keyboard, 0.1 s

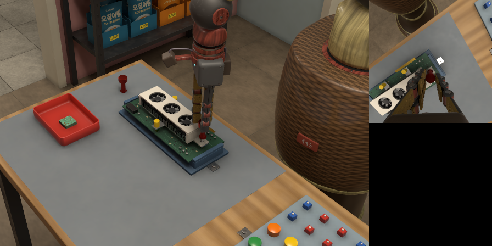R 64 768 931, 0 100 0, 15 0 -99, 23. Camera 885, 2 64 77, 100 -3 0

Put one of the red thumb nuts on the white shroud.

> f2 x10
